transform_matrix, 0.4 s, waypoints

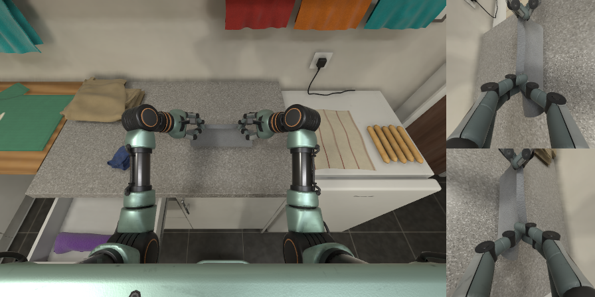R 579 -68 285, 47 56 -68, 82 0 57, 0, tips 0 -6 146, 12 -2 145, -12 9 147. L 580 80 286, 48 -55 -69, -82 1 -57, 0, tips 0 5 145, 12 3 144, -12 -7 147. Base. Head 0 56. Camera 125 0 829, 56 0 -83, 0 -100 0
right matrix: -0.323 0.823 0.468 0.579 0.827 0.004 0.562 -0.068 0.460 0.569 -0.682 0.285; gripper: 0.000; thumb: 0.000 -0.006 0.146; index: 0.012 -0.002 0.145; middle: -0.012 0.009 0.147
left matrix: -0.319 -0.819 0.477 0.580 -0.836 0.006 -0.548 0.080 0.446 -0.574 -0.687 0.286; gripper: 0.000; thumb: 0.000 0.005 0.145; index: 0.012 0.003 0.144; middle: -0.012 -0.007 0.147
base: 0.000 0.000 0.000
head: 0.000 0.980

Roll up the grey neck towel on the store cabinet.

right matrix: -0.322 0.822 0.469 0.582 0.827 0.003 0.562 -0.068 0.461 0.569 -0.681 0.287; thumb: 0.000 0.010 0.137; index: 0.012 -0.011 0.140; middle: -0.012 -0.004 0.141
left matrix: -0.318 -0.819 0.478 0.583 -0.836 0.005 -0.548 0.080 0.446 -0.574 -0.686 0.288; thumb: 0.000 -0.011 0.137; index: 0.012 0.010 0.140; middle: -0.012 0.009 0.140
